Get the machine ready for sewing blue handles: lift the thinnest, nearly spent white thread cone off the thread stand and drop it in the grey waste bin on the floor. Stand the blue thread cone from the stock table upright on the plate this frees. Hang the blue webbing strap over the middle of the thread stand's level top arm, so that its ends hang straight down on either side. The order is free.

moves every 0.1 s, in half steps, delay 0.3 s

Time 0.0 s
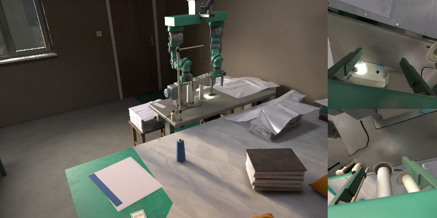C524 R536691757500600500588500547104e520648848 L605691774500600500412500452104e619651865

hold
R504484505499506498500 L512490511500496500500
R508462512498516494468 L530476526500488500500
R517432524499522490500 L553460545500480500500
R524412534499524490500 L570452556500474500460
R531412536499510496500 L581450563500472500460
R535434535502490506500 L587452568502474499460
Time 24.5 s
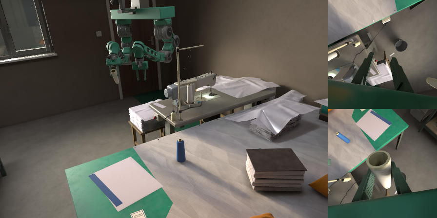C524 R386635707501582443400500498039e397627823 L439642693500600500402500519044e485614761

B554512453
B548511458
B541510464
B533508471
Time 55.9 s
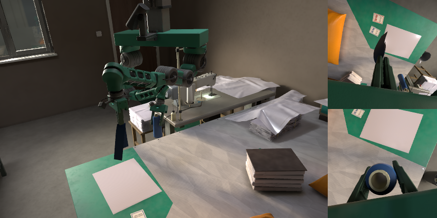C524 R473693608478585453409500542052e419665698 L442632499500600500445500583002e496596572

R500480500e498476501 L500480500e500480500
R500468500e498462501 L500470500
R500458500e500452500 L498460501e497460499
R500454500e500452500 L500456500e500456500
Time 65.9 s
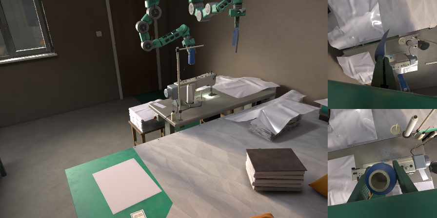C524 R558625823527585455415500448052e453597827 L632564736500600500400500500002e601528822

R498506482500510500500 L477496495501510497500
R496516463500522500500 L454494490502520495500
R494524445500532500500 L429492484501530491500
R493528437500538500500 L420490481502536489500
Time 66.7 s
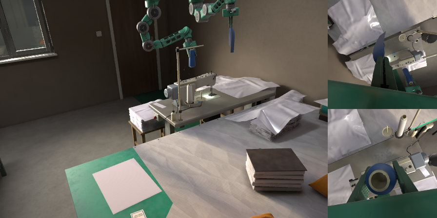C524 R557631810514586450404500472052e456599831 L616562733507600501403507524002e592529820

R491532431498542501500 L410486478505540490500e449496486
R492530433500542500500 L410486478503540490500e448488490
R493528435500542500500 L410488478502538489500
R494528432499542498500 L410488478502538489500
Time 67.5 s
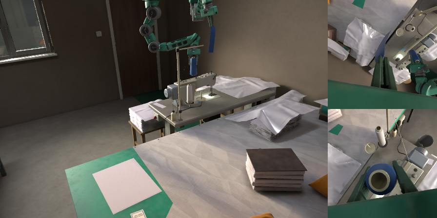C524 R554644783484586451405500530052e472603834 L580557725522597497432518571002e571527816

R497530429498540501500 L410496514502526493500
R504532418499540498500 L419498536501516496500
R516530404499534498500 L430506554
R527526394499524498500 L436506560500502500500
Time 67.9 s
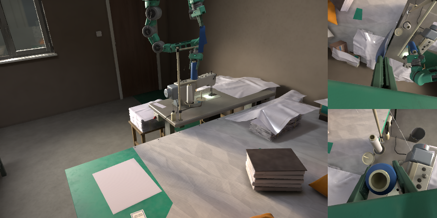C524 R553650770470585457417499556052e483603830 L562555723527596493451521585002e561525816

R538520390500514500500e577470440 L447514562
R539516398 L455520560
R537510418 L465526552
R528508440499498498500 L474524543
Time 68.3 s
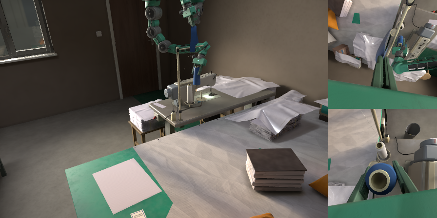C524 R557656750463585463429499571052e498600820 L549557734528596491455522586002e555533824

R516504467 L488516527
hold
hold
R503498501
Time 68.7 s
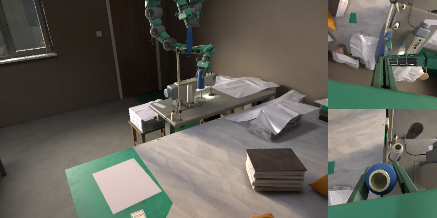C524 R562658737462585464430500571052e507595812 L543561743528596491454521586002e554537831

hold
hold
hold
L499502498
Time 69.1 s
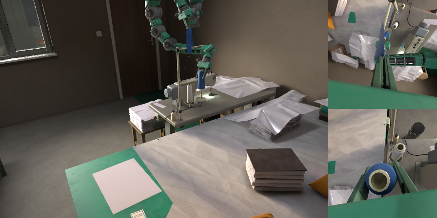C524 R563658737463585463429500571052e507595812 L543561743528596492454521586002e554537831

hold
L499500498
hold
hold
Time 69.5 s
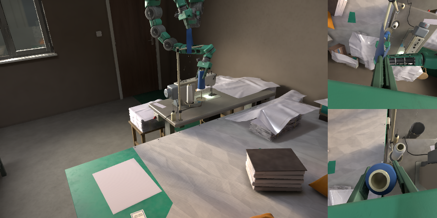C524 R563658737463585463429500571052e507595812 L543561743528596492454521586002e554537831

hold
hold
hold
hold
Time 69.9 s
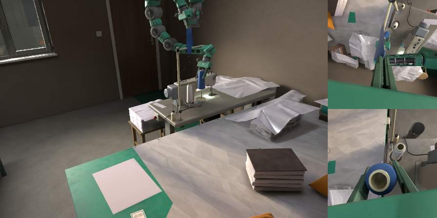C524 R563658737463585463429500571052e507595812 L543561743528596492454521586002e554537831

hold
hold
hold
hold
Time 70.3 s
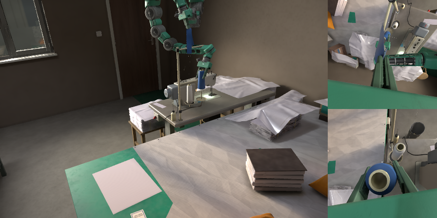C524 R563658737463585463429500571052e507595812 L543561743528596492454521586002e554537831

hold
hold
hold
R500516500 L500524500
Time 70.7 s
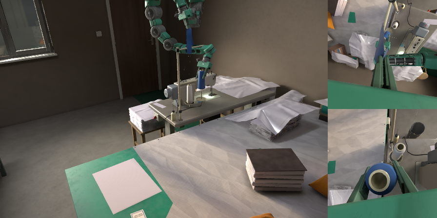C524 R563658737463585463429500571052e507595812 L543561743528596492454521586002e554537831

R497536499e502500499 L502550499e503530508
R497556499e503502497 L502576499
R500564500 L502576495
R502570499e505502496 L502576495e504544505
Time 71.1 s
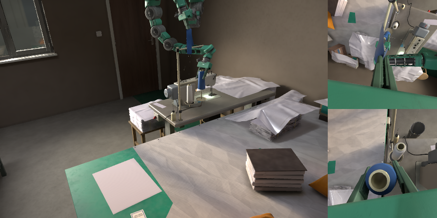C524 R563661737463585463430500571052e508595811 L543566743528596492454521586002e554540831

R501568502 L502564495
R500556500 L502560495
R500544500 L504556492
R502530499 L504550492
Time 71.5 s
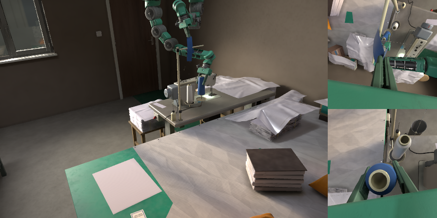C524 R562674737463585463430500571052e510596810 L544580742528596492454521586002e555548832

R500524500500500500530 L502540493500500500540
R500514500 L501526497500500500540
L502512499500500500540
L502502499500500500540
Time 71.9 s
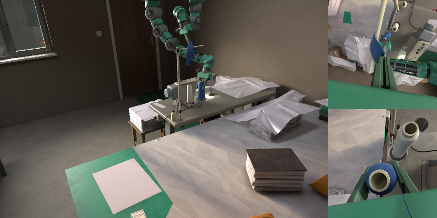C524 R562681737463585463430500571052e512595809 L544590741528596492454521586002e555554832

R498506501 L500498500500500500537
hold
L500500500
hold
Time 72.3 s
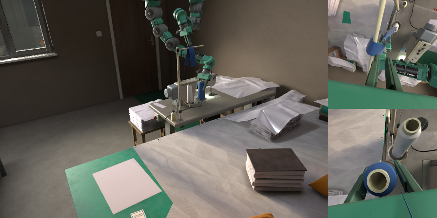C524 R562682737463585463430500571069e512595808 L545591740528596492454521586024e555554832

hold
hold
L500496500
L500474500
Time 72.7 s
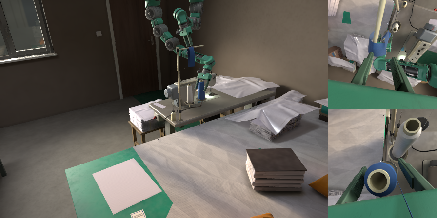C524 R562682737463585463430500571082e512595809 L545591740528596492454521586044e555554833

L501450504
L502426518
L507422538
L510434560
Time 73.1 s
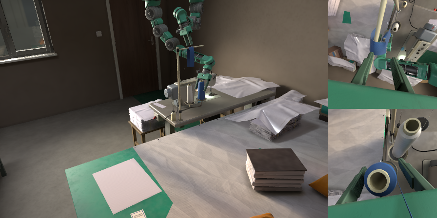C524 R562682737463585463430500571082e512595809 L545587741528596492454521586044e555552832

R503496501 L514460573
R510476511 L513480569
R520452521 L509488552
R531430529 L505496528
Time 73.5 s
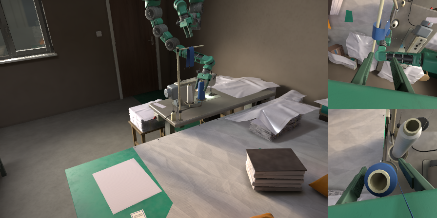C524 R562682737463585463430500571082e512595809 L546574751528596491454521586044e557547840

R533420540 L502498512
R522420552
R504428566
R475448581
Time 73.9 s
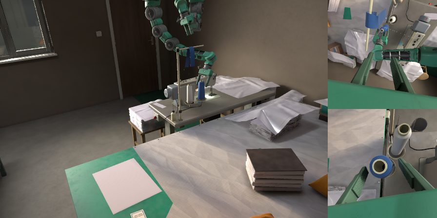C524 R568670742463585463429500571082e511595812 L548572758528596492454521586044e559547846

R455464591 L500502500
R437480595
R435486594
R436490590
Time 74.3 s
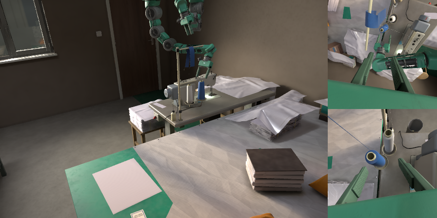C524 R565658757463585463429500571082e502598820 L548572758528596492454521586044e559547846

R438490585
R449492568
R462494551
R480498528
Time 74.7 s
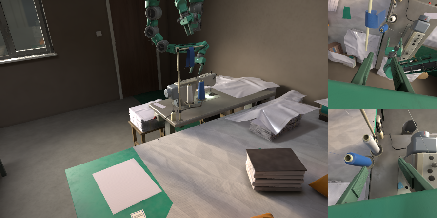C524 R552655775464585463429500571082e486602829 L548572758528596492454521586044e559547846

hold
hold
hold
hold
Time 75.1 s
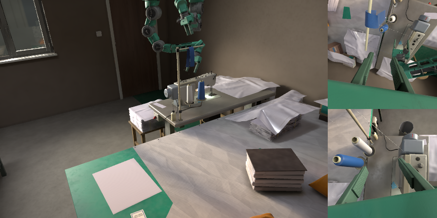C524 R547655782463585463429500571082e480602831 L548572758528596492454521586044e559547846

hold
hold
hold
hold
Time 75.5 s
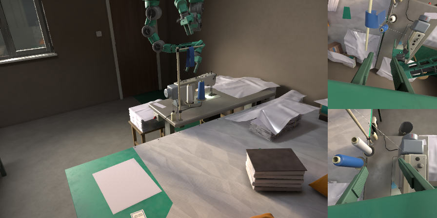C524 R548655781463585463429500571082e480602831 L548572758528596492454521586044e559547846

hold
hold
hold
hold
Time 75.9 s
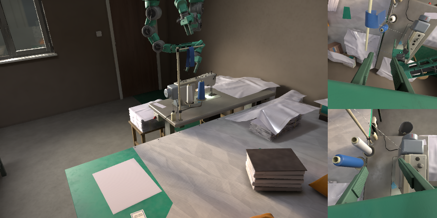C524 R548655781463585463429500571082e480602831 L548572758528596492454521586044e559547846

done
